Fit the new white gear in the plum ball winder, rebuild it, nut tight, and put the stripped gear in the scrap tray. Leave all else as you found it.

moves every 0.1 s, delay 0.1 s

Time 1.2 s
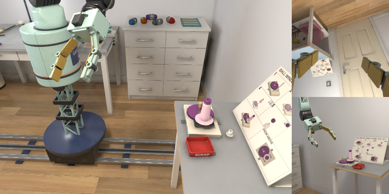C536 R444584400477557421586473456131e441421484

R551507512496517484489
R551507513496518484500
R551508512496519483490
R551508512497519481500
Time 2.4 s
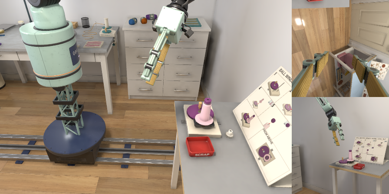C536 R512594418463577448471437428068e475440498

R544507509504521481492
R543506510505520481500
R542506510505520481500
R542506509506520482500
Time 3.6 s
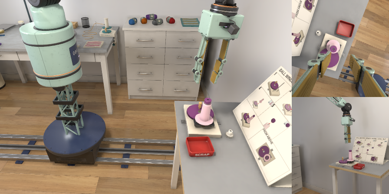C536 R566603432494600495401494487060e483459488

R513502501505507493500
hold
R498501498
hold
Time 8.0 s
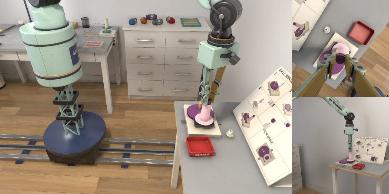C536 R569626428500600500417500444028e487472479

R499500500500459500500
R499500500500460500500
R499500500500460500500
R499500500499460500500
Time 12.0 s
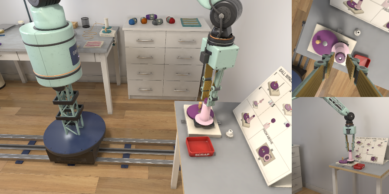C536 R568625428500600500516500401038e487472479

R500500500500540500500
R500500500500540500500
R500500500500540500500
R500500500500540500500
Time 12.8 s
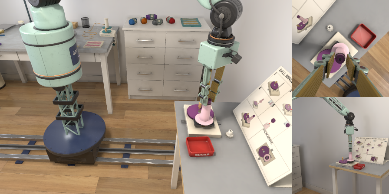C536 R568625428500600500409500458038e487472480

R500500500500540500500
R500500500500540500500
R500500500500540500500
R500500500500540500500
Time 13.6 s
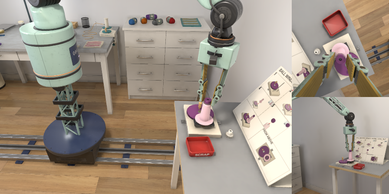C536 R568625428500600500429500570038e487472480

R500500500500540500500
R500500500500540500500
R500500500500540500500
R500500500500540500500
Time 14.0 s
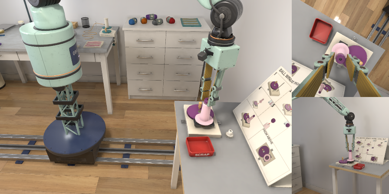C536 R568625428500600500482500598038e487472479

R500500500500540500500
R500500500500535500500
R500500500500520500500
hold
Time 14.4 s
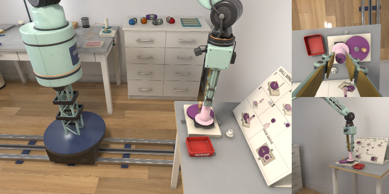C536 R568625428500600500530500595038e487472479

hold
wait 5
R500500500500500500462
hold
hold
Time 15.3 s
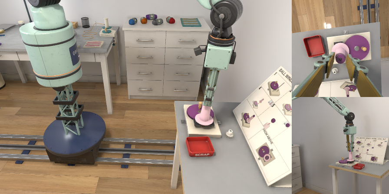C536 R568625428500600500530500595038e487472479

hold
R500500500
hold
R500500500499495500500
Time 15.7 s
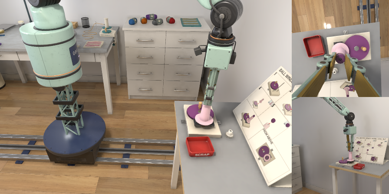C536 R568625428500600500530500595028e487472479

R500500500499480500500
R500500500500466500500
R500500500500460500500
R500500500500460500500
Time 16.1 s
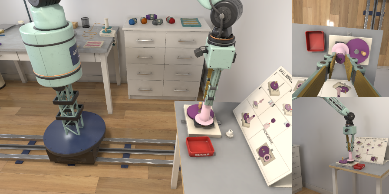C536 R568625428500600500495500600028e487472480

R500500500500460500500
R500500500500460500500
R500500500500460500500
R500500500500460500500
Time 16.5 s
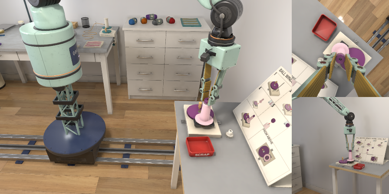C536 R568625428500600500438500579028e487472480

R500500500500460500500
R500500500500460500500
R500500500500460500500
R500500500500460500500
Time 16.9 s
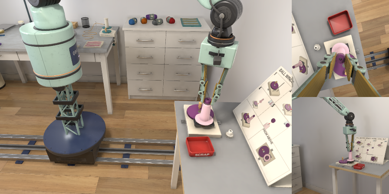C536 R568625428500600500404500529028e487472480

R500500500500460500500
R500500500500460500500
R500500500500460500500
R500500500500460500500
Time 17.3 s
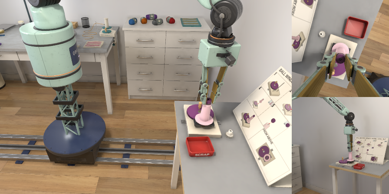C536 R568625428500600500405500469028e487472480

R500500500500460500500
R500500500500460500500
R500500500500460500500
R500500500500460500500
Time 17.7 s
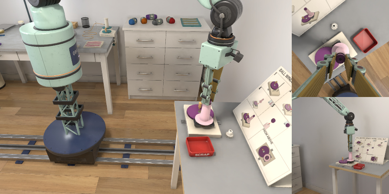C536 R568625428500600500440500420028e487472480

R500500500500460500500
R500500500500460500500
R500500500500460500500
R500500500500460500500
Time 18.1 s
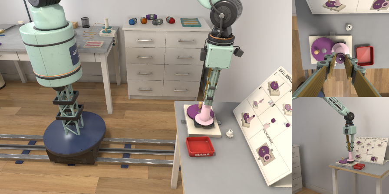C536 R568625428500600500488500401028e487472480

R500500500500460500500
R500500500500460500500
R500500500500460500500
R500500500500460500500
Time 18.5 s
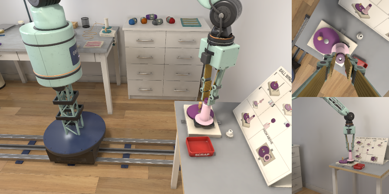C536 R568625428500600500554499416028e487472480

R500500500500460501500
R500500500500460501500
R500500500500460500500
R500500500500460500500
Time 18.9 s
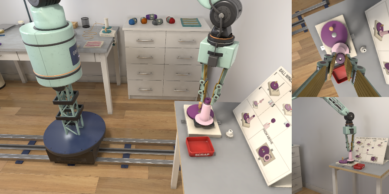C536 R568625428500600500592500462028e487472480

R500500500500460500500
R500500500500460500500
R500500500500460500500
R500500500500460500500
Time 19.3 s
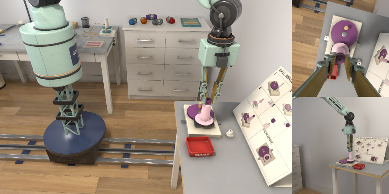C536 R568625428500600500598499522028e487472480

R500500500500460500500
R500500500500468500510
R500500500499483500500
hold
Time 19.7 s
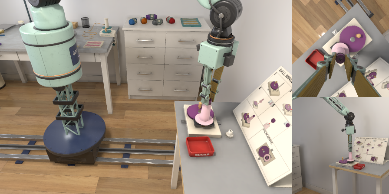C536 R568625428500600500574499567030e487472480

hold
R500500500500509501500
R500500500501524500500
R501500500500536500500
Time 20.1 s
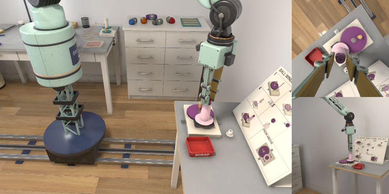C536 R568625428500600500579500561038e487472480

R500500499500540500500
R500500501500540500500
R500500500500540500500
R500500500500540500500
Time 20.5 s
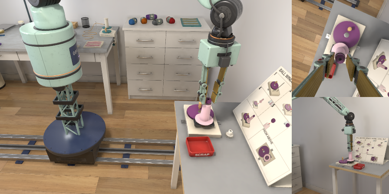C536 R568625428500600500600500505038e487472480

R500500500500540500500
R500500500500540500500
R500500500500540500500
R500500500500540500500
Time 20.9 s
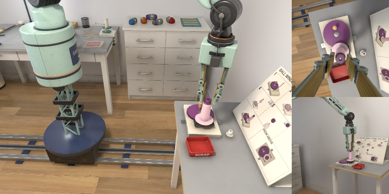C536 R568625428500600500585500447038e487472480

R500500500500540500500
R500500500500540500500
R500500500500540500500
R500500500500540500500
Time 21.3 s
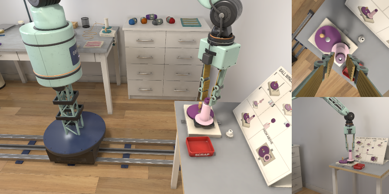C536 R568625428500600500546500411038e487472480

R500500500500540500500
R500500500500540500500
R500500500500540500500
R500500500500540500500
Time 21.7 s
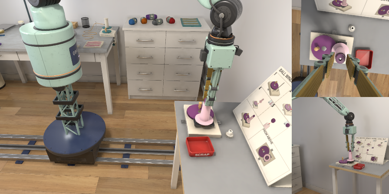C536 R568625428500600500479500402038e487472480

R500500500500540500500
R500500500500540500500
R500500500500540500500
R500500500500540500500
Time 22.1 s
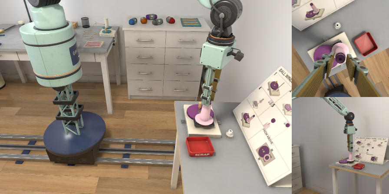C536 R568625428500600500432500426038e487472480

R500500500500540500500
R500500500500540499500
R500500500500539499500
R500500500501540500500
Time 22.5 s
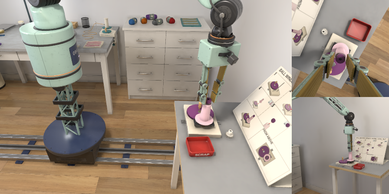C536 R568625428500600500401500486038e487472480

R500500500501540500500
R500501500500540500500
R500500500500540500500
R500499500500540500500
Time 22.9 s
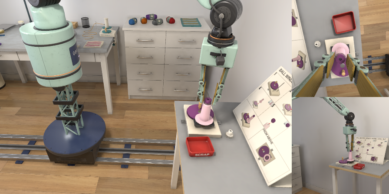C536 R568625428500600500408500538038e487472480

R500500499500540500500
R500500500500540500500
R500500500500540500500
R500500500500539500500
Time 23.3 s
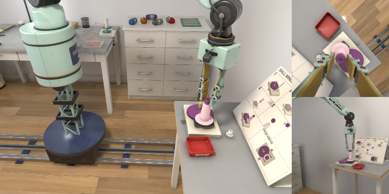C536 R568625428500600500446500584038e487472480

R500500500500539500500
R500500500500540500500
R500500500500540500500
R500500500500530500500
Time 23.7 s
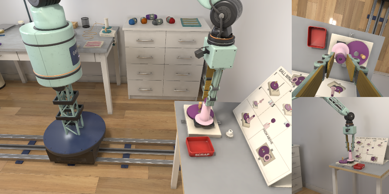C536 R568625428500600500511500599038e487472480

R500500500500513500500
hold
hold
R500500500500500500462
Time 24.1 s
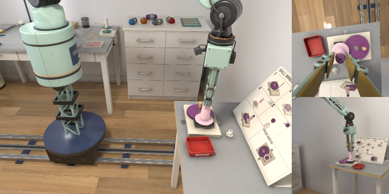C536 R568625428500600500530500595038e487472480

hold
hold
hold
hold
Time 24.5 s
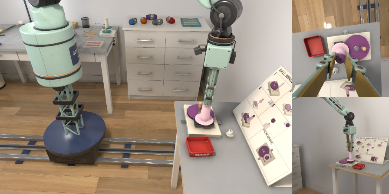C536 R568625428500600500530500595029e487472480

hold
hold
R500500500500489500500
R500500500500473500500
R500500500500462500500
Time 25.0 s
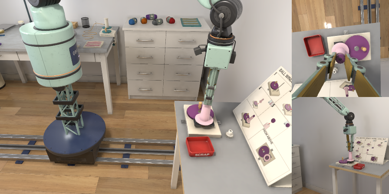C536 R568625428500600500524500597028e487472480

R500500500500460500500
R500500500500460500500
R500500500500460500500
R500500500500460500500
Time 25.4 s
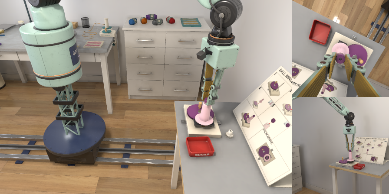C536 R568625428500600500466500594028e487472480

R500500500500460500500
R500500500500460500500
R500500500500460500500
R500500500500460500500
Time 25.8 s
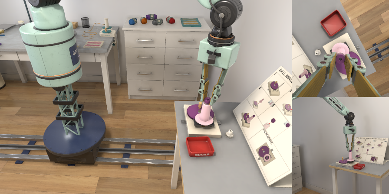C536 R568625428500600500418500558028e487472480

R500500500500460500500
R500500500500460500500
R500500500500460500500
R500500500500460500500
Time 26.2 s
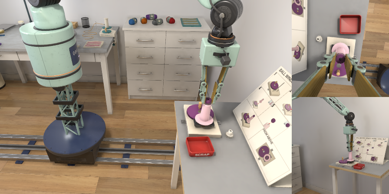C536 R568625428500600500400500493028e487472480

R500500500500460500500
R500500500500460500500
R500500500500460500500
R500500500500460500500
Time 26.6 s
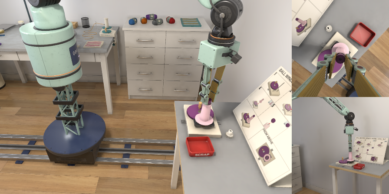C536 R568625428500600500422500437028e487472480

R500500500500460499500
R500500500500460500500
R500500500500460500500
R500500500500460500500
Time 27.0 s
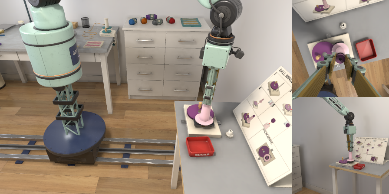C536 R568625428500600500472500404028e487472480

R500500500500460500500
R500500500500460500500
R500500500500460500500
R500500500500460500500
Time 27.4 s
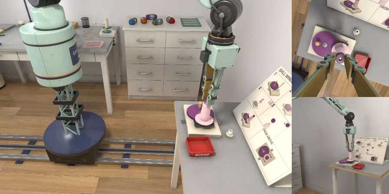C536 R568625428500600500532500405028e487472480

R500500500500460500500
R500500500500460500500
R500500500500460500500
R500500500500460500500
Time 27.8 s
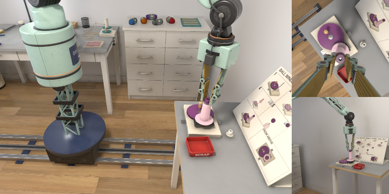C536 R568625428500600500581500441028e487472480

R500500500500460500500
R500500500500460500500
R500500500500460500500
R500500500500460500500
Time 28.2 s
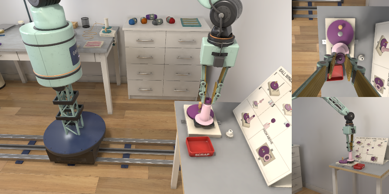C536 R568625428500600500600500490028e487472480

R500500500499460500500
R500500500499460500500
R500500500500461500510
R500500500500474500500
